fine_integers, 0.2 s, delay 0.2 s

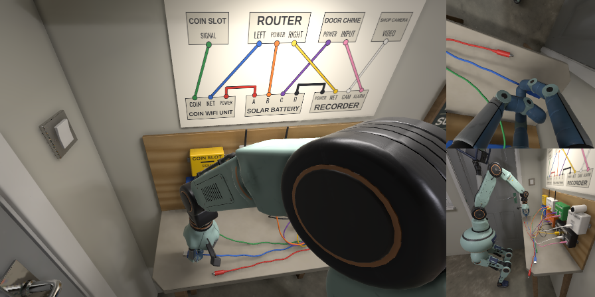R 395 219 837, 1 5 -100, 19 98 5, 12, tips 0 28 100, 6 4 145, -6 4 145. Base. Head -8 34. Camera 69 198 1428, 82 -11 -56, -13 -99 0
39547,21864,83664,2926,31191,780,1202,0,2811,9981,577,363,14509,-581,407,14502,0,0,0,-1318,5947

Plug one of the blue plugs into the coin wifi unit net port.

40903,21365,85918,7606,30319,628,941,0,2808,10235,-423,-237,13759,421,-340,13702,-5,-1,0,-1308,5968
